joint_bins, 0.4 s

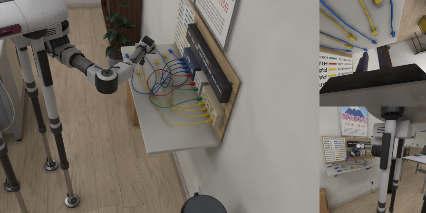R joints 85 90 -92 118 111 -48 -33, 715 -53 905, 39 60 -70, -84 55 0, 27. Torso joints 595. Base. Camera -211 -1331 1988, 47 55 -69, 81 -58 8

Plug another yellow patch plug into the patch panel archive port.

117 111 113 119 123 126 103 62 131 128 128 128
